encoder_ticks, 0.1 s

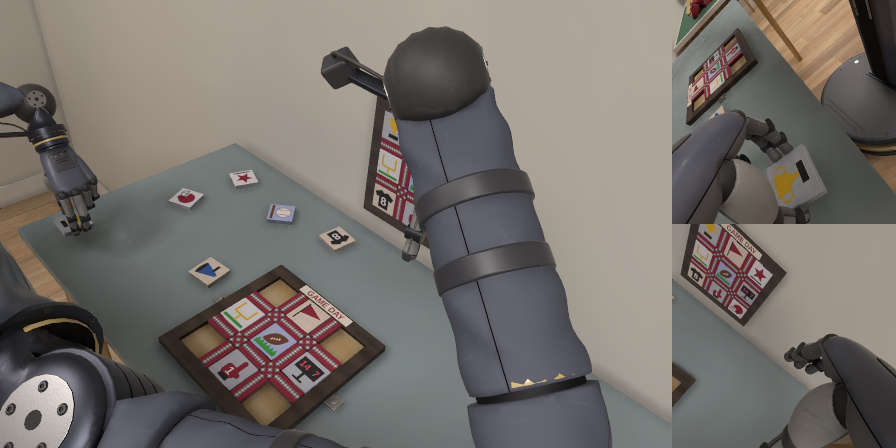R joints 119 71 -74 117 -89 98 -135, 436 -312 377, 0 0 -100, 100 0 0, 96, tips 15 -12 123, 21 106 124, 4 106 125, -13 107 122, -28 104 102. L joints 79 93 -94 110 123 -73 -91, 333 383 56, 0 0 -100, 15 99 0, 53, tips 15 -11 124, 23 -79 126, 6 -79 125, -10 -40 63, -21 -39 57. Torso joints 635. Camera 9 -491 721, 63 47 -62, 64 -77 7
3397,2861,1203,3382,1038,3165,517,96,15,-12,123,21,106,124,4,106,125,-13,107,122,-28,104,102,2942,3105,976,3301,3452,1220,1008,53,15,-11,124,23,-79,126,6,-79,125,-10,-40,63,-21,-39,57,635

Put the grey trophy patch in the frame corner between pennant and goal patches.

3397,2861,1203,3381,1037,3164,517,96,15,-12,123,21,106,124,4,106,125,-13,107,122,-28,104,102,2944,3035,1002,3340,3430,1262,1125,38,15,-15,124,23,-76,126,6,-76,125,-10,-40,61,-21,-40,56,634
